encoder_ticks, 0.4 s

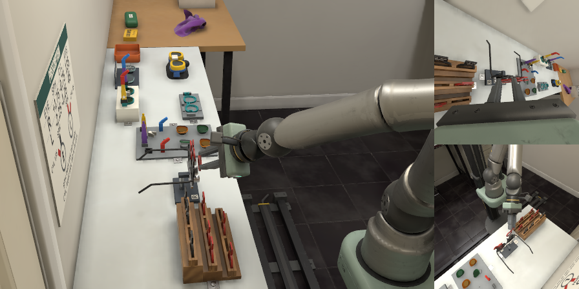R joints 101 -29 77 138 46 2 108, 455 -180 144, 54 -58 -61, 0 -72 69, 21. Torso joints 476. Camera 575 708 766, -14 -83 -54, -99 14 3
3194,1720,2925,3619,2572,2069,3279,21,476

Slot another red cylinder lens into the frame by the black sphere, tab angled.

3220,1733,2961,3621,2572,2036,3276,11,476
